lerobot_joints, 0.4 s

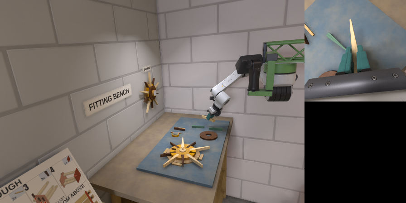R joints 78 107 -114 126 -132 60 100, 731 -233 105, 49 -35 -80, -57 -82 0, 14. Torso joints 447. Base. Camera 442 1172 679, 46 -84 -28, -89 -46 -9
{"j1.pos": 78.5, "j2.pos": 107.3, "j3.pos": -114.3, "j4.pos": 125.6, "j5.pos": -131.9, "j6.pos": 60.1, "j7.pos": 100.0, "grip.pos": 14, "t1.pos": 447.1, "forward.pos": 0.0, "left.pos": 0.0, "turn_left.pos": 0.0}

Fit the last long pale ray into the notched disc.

{"j1.pos": 66.6, "j2.pos": 106.5, "j3.pos": -110.6, "j4.pos": 126.2, "j5.pos": -129.0, "j6.pos": 65.6, "j7.pos": 101.2, "grip.pos": 0, "t1.pos": 446.6, "forward.pos": 0.0, "left.pos": -0.1, "turn_left.pos": 0.0}
